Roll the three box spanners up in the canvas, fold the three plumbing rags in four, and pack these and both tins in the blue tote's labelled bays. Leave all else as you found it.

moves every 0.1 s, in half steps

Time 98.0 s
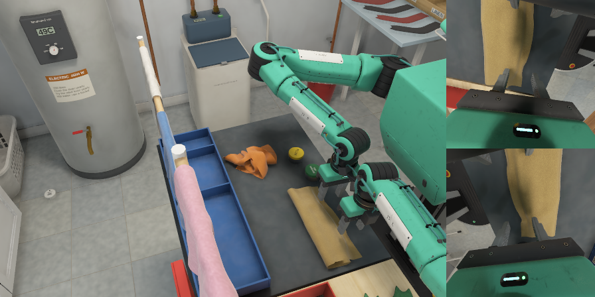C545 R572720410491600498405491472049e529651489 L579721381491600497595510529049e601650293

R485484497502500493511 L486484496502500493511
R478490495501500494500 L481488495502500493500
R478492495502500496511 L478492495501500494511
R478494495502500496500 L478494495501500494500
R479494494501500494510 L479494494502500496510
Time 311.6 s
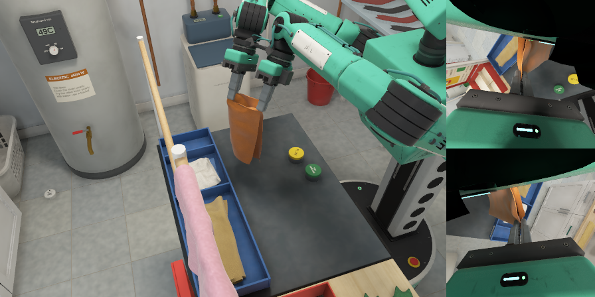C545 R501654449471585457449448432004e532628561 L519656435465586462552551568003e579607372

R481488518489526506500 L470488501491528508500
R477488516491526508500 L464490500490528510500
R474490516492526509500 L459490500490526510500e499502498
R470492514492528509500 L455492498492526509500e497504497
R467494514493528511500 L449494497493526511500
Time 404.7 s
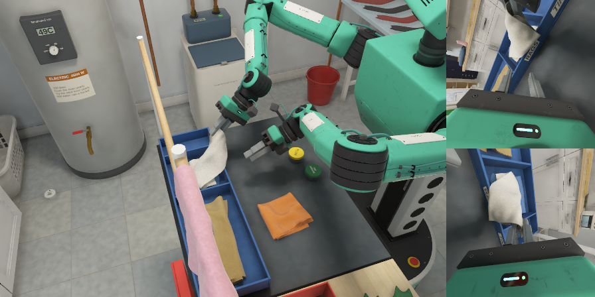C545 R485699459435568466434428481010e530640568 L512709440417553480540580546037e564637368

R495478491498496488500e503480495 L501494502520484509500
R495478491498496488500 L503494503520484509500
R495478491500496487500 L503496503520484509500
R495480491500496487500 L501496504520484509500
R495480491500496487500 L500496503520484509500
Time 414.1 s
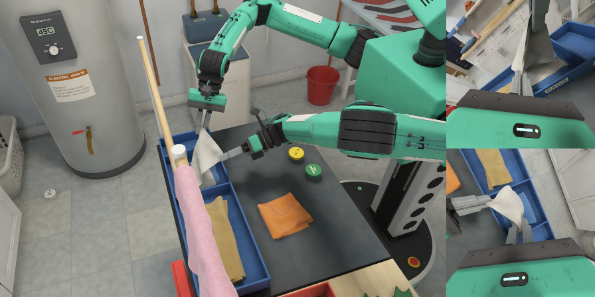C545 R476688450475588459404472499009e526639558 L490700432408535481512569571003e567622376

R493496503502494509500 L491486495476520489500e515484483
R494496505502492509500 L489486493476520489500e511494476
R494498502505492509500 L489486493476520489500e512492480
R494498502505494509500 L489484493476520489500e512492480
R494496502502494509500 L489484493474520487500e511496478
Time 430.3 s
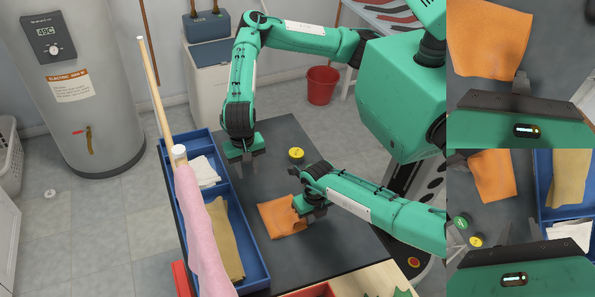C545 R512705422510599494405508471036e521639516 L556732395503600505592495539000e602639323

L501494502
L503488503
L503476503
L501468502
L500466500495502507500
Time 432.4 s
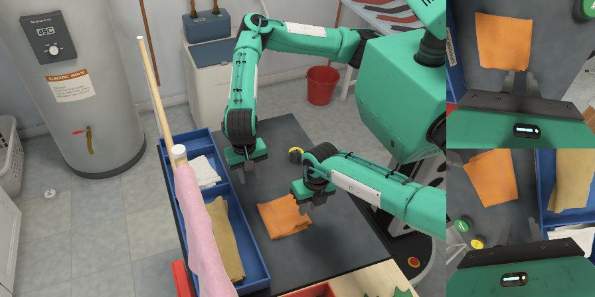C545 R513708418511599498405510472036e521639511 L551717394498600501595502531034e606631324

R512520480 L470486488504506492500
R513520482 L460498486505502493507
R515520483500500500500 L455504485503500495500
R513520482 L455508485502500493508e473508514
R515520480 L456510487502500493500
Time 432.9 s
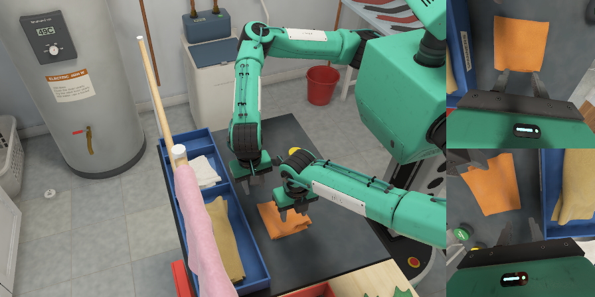C545 R516714412511599500405511471036e522642504 L540717389505600504595494529049e602634325

R516520482 L456510487503500495507
R515522483 L459514487503500495500
R513524484e502514478 L460518486502500496500
R511532488e502514480 L467528491
R509538492 L475536494
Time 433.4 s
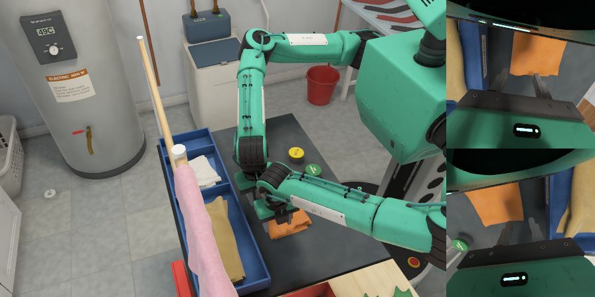C545 R520722408511599500405511471036e522645499 L530723385509599507595489529056e595638328

R506530498 L486532498
R504518499 L494520499
R504506502 L498506501
hold
hold
hold
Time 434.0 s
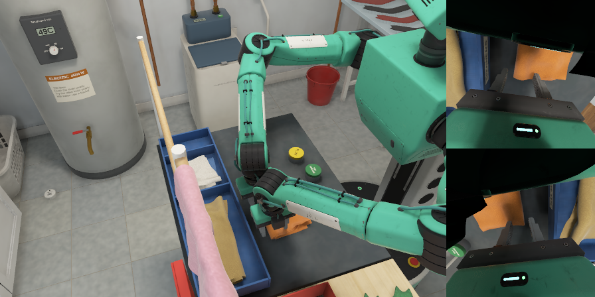C545 R520726407511599500405511471036e522648498 L528727385509599506595490529056e593641329

R501500502 L501500502
R501502502 L501502502
R501506502 L501506502
R501508502500500500503 L501508502
R503508503 L501510502
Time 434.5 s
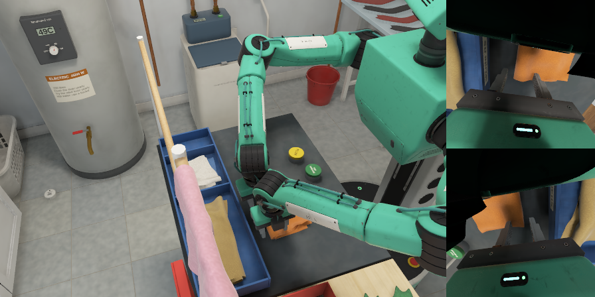C545 R520727407511599500405511471039e522649497 L528729385509599506595490529056e593642329

R503508503 L501510502500500500497
R500506503 L500506503
R500504503 L498504501500500500495
R501502502 L497500500
R501500502500500500497 L497498500500500500495
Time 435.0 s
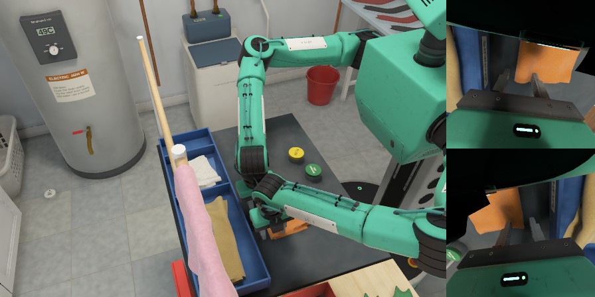C545 R520729407511599500405511471037e522650497 L528731385509599507595489529043e592643329

R500498500 L496498501e493494508
L494498499500500500495e493494508
L494496499e495500504
R498496501 L497496500e496506501
L499498498
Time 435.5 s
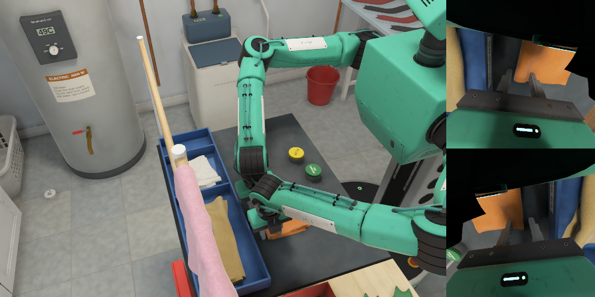C545 R520729407511599500405511471036e522651497 L526731384509599507595489529039e592642329

L500498500
hold
hold
L500498503
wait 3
R501498502500500500497 L501498502498500501497
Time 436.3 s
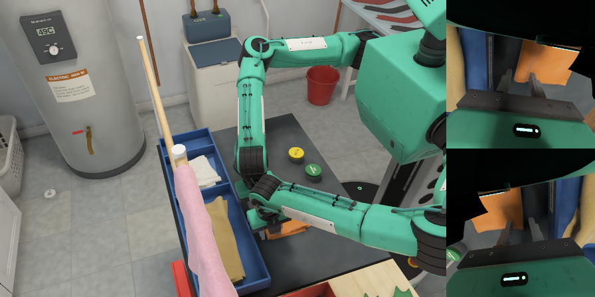C545 R520729407511599500405511471036e522651497 L526731384509599507595489529037e591643329

R503498503
R504498502498500501496 L504496502500500500495
R505498503 L505496503
R505498503500500500497 L507498505500500500495
R505498503 L507498505
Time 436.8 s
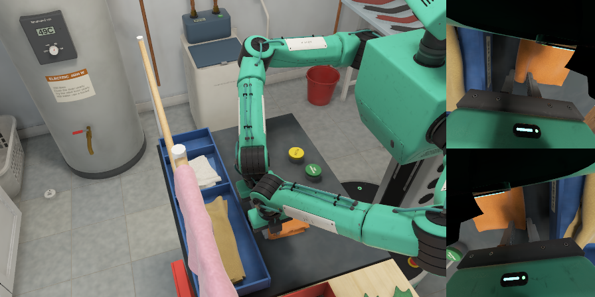C545 R520729407511599500405511471026e522650497 L527731384509599507595490529026e592643329

R505498503500500500496 L508498504500500500495
R505498503 L508498504
R505498503500500500496 L508498504500500500496
R507500505
R507500505500500500496 L505498503500500500495
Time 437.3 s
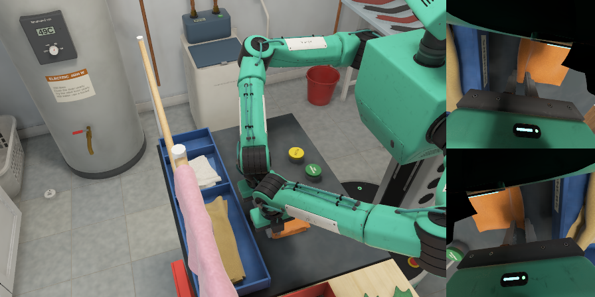C545 R522729408511599500405511471014e522650498 L528731384509599507595490529014e593642329

R505498503 L507498505
R504498502 L505498503
R504498502 L504498502
R504498502500500500497 L503498500500500500497
R503498503500500500509
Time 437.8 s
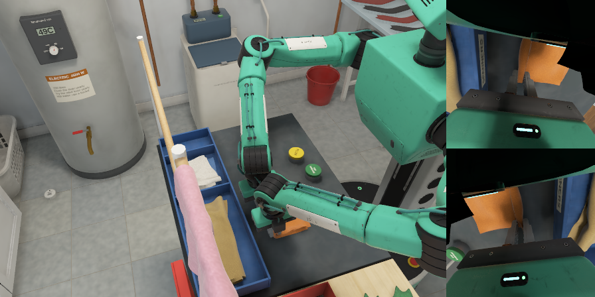C545 R522729408511599500405511471012e522650498 L529731385509599507595490529013e593642328

L503498503
hold
R501498502
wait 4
R503498503498500501497 L503498503500500500496
Re502494499
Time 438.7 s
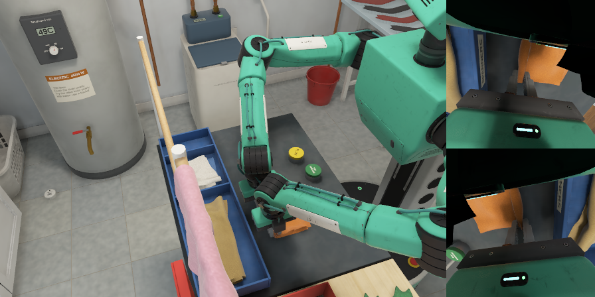C545 R523729408511599500405510471011e522650498 L529731385509599507595489529013e593642328

R503498503500500500500
hold
R503500503500500500497 L504498502
R505500503
L505498503
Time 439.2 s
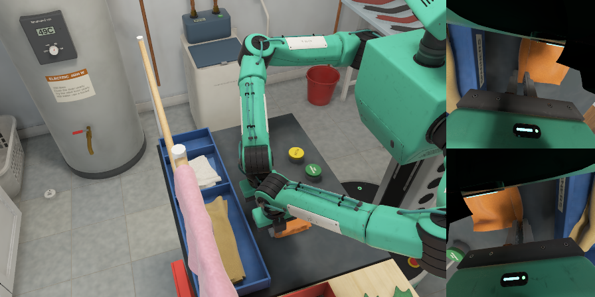C545 R523729408511599500405510471010e522649498 L530731385509599507595489529013e593643328

R505498503
R503498503500500500497 L504500502
hold
hold
hold
R503496503498500501500 L501494502498500501500
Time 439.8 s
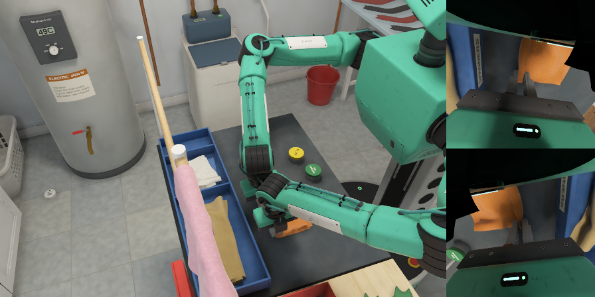C545 R523729408511599500405511471009e522649498 L530731385509599507595489529013e594643328

R504490502498500504500 L503488503498500504500
R505480503498500507500 L505478503498500507500
R508472504498500510500 L507472502498500510500
R507466505496500511500 L508468504496500511500e515478496
R505466503496500511500 L508468504496500511500e515480496
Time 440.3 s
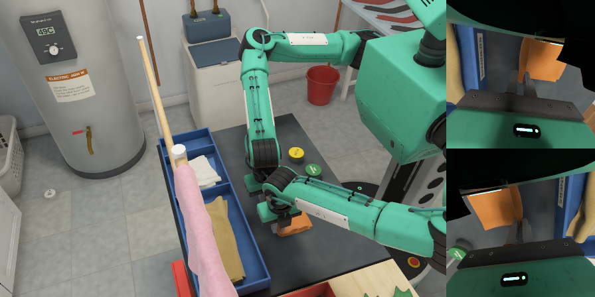C545 R525724409504600498404503471009e522644500 L531726385502600505596496529013e597639327

R505468503495500509500 L505468503496500511500e516482495
R505470503496500511500 L505470503498500510500e516484495
R505476503496500508500 L505476503499500508500
R505484503498500504500 L504484502499500506500
hold
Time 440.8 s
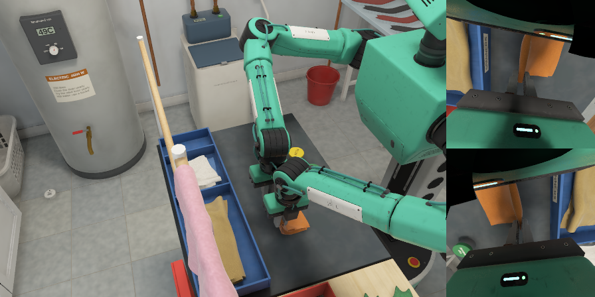C545 R526718409497600494404495471009e523638502 L532719386494600503596505529013e601635325

hold
hold
L503498503
R501496502 L503496503
R503490503500500503500 L503488503498500501500
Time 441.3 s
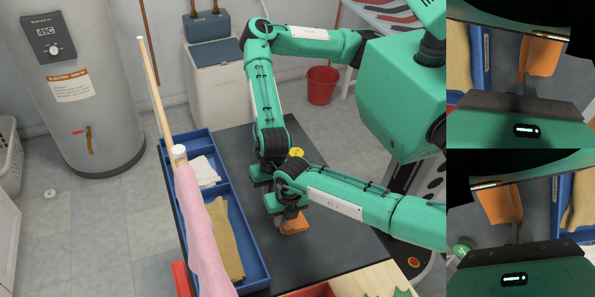C545 R526718409497600495404495471009e523638502 L532719386494600503596505529013e601635325

R504478505498500504500 L504478505498500504500
R506458508498500507500 L508460507498500507500
R508444509496500508500e510460512 L509444508498500510500
R506436511496500511500 L509436511496500511500
R501436514496500511500 L501436514496500511500e515470503
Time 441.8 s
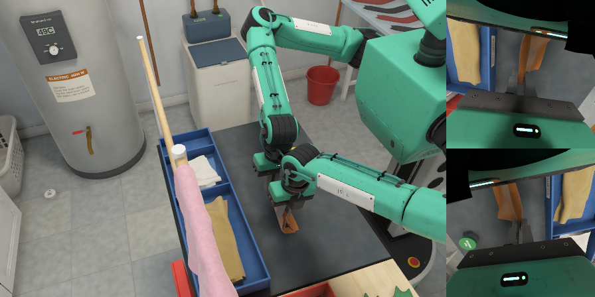C545 R527707410490599492405488471009e526629505 L534708387487599501595512529013e605630324

R486442521496500511500 L488442520499500511500e503470513
R473448527496500511500 L474448526499500511500
R463456530496500511500 L465456530496500511500
R457464532498500510500 L458464531495500509500
R451470535498502510500 L452470533498500510500
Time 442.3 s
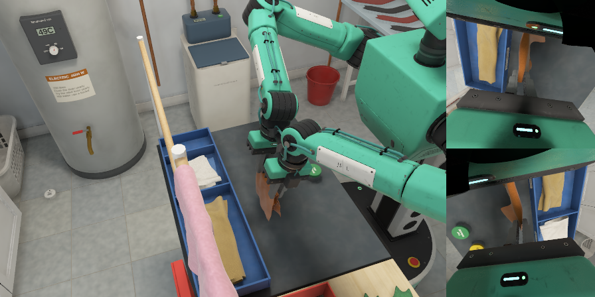C545 R519694417480597489407478471008e527622514 L526695393477597498593522528013e603623330

R450474533498502510500 L451474535498500510500
R448476534498500510500e500494536 L450476533498500510500
R446476536498500510500e502494537 L448476534498500510500
R447478533498500510500e501498533 L447480533498500510500
R445482531498500510500e498504530 L445482531498500510500
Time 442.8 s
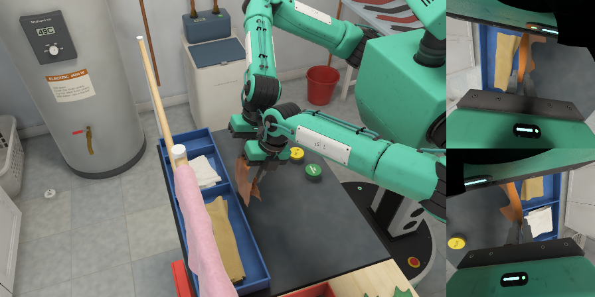C545 R505688425472595486409469473008e527621524 L512689402469595496591530528013e593620339

R444488530498500507500e496508527 L444486530498500510500
R443492528498500507500e496510524 L443490528496500508500
R442494526498500507500 L440494525498500507500
R442498524498500507500 L441498522498500507500e463506540
R441500519499500506500 L441500519498500507500e465508539
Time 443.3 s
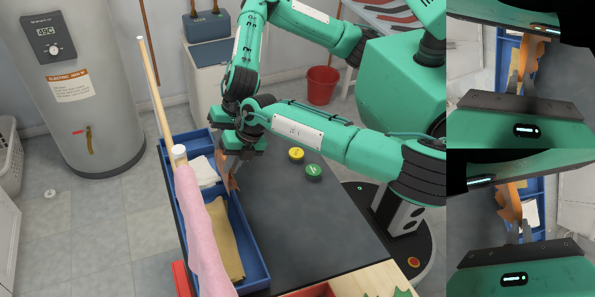C545 R489686432466593484411463473008e527623531 L496688409463593494589537527013e583620350

R441502519499500506500 L443500518498500507500e463514537
R441504519498500507500 L443502518499500506500e463518537
R439504521498500507500 L441504519499500506500e463518540
R439502521498500507500 L439504521498500507500
R439502521498502507500 L441504519498500507500
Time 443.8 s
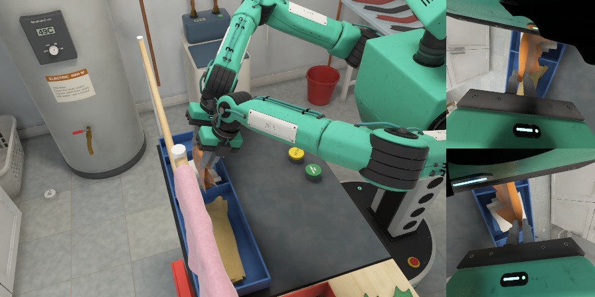C545 R472687437461591483413458473008e525627534 L479689414459591493587541527013e574624360

R441504519499500506500 L441502519499500508500
R443502518499500506500 L441502516499500508500
R443502518498500507500e495516497 L441502516498500507500
R441502519498500507500 L440504518498500507500e467526555
R441502519498500507500 L440504518498500507500
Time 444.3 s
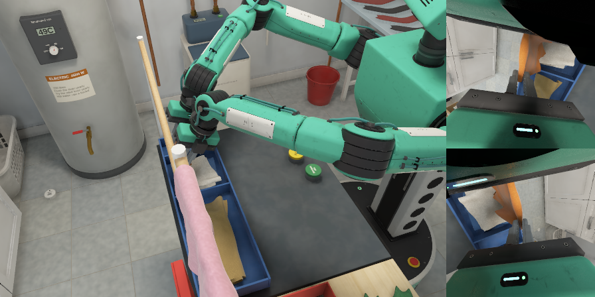C545 R456689442457588481415453474008e523631534 L462690419454588491585547526013e565630372

R444502520498500507500 L444502517498500507500
R457502514 L459502513
R476500509 L475500507
R491496502500500503500 L493498501500500503500
R500496500 L500496497
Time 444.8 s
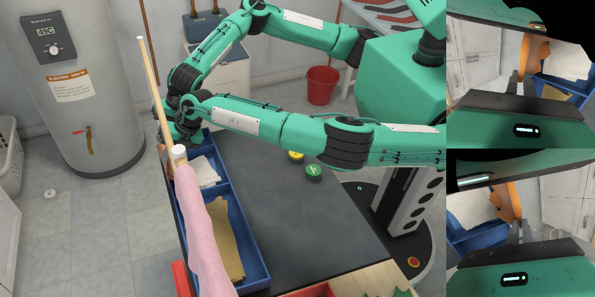C545 R445690445454587480417450475008e522635534 L452691422451587490583550525013e561635381

hold
hold
hold
hold
L504498499
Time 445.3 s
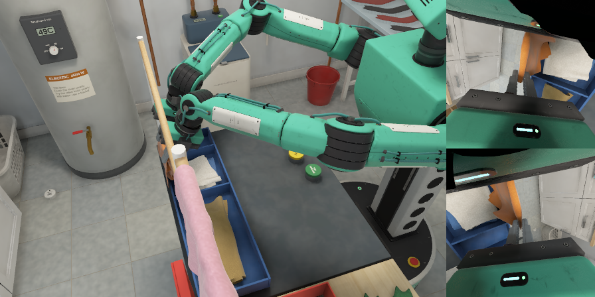C545 R445690445454587480417450475008e522635534 L452691422451586490583550525013e561635381

hold
hold
hold
hold
hold
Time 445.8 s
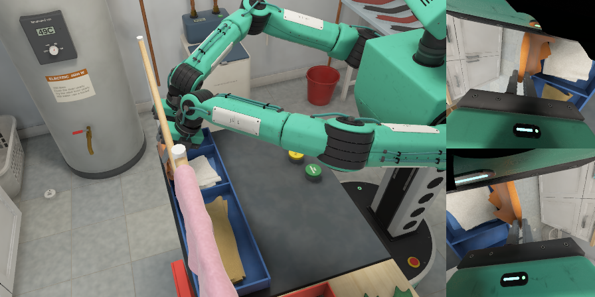C545 R446690445454587480417450475008e522635534 L452691422451586490583550525013e561635381

hold
hold
hold
R506490501504502499500 L506492501503502500500
R513482503507504499500 L510486502507504499500
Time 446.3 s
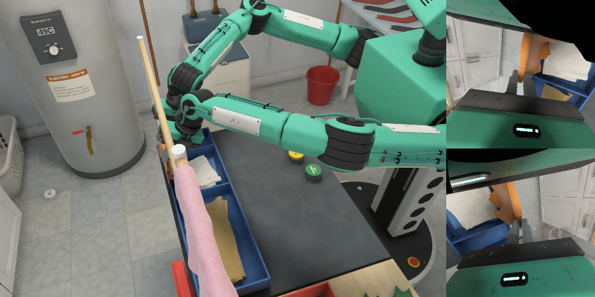C545 R446689445454587482417451475008e522634534 L452690422451587492583550525013e561635381

R522468505512506498500 L517478505513506497500
R530458509515508496500 L524472511520510496500
R536458512519508495500e511466476 L530476515523510497500
R538466513519508495500e511468476 L534484516523510497500
R537476511520508496500e510474474 L532490518522510498500
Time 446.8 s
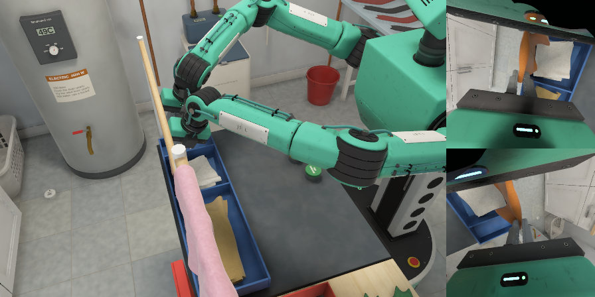C545 R454680448456590498413458474008e525626530 L459685426453588512586543527013e564634371

R536482512522506495500e509480470 L529494517523508497500
R536482512523508497500 L529498517525508496500e509518467
R538482513523508497500 L532500518526508497500
R543480515523508497500 L536498520524508498500
R545484515523508497500 L539498520524510498500
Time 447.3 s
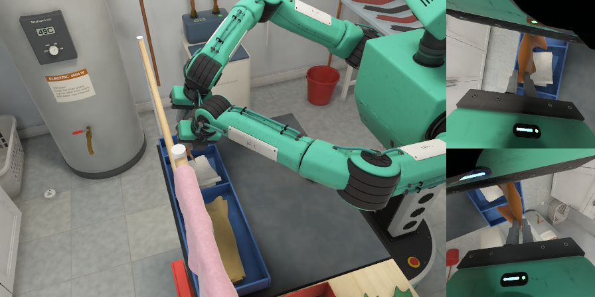C545 R464676452460589520410466472008e528619524 L467685431457584534589534529013e567638361

R544484513523508497500 L539500520526510497500
R541484513525508496500 L538502521526508497500
R541486513525508496500 L538502521525508496500
R544486513523508497500e512484470 L539500520523508497500e512534470
R547488514523506497500e513482469 L542502520524508498500e513534469
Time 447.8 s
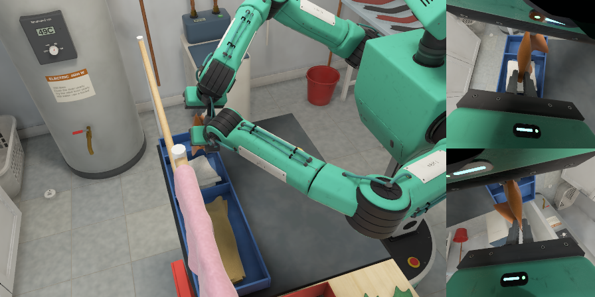C545 R475673455465584541407475472008e531614518 L477686436462574555592525529013e571647350

R548488512523506497500 L544502523524506498500
R547490511524506498500 L546508525526504497500
R547494511526504497500 L547508526527504499500
R550496511526504497500 L549508525527506499500
R550494511527504499500e512490467 L550508524526506497500e517548473
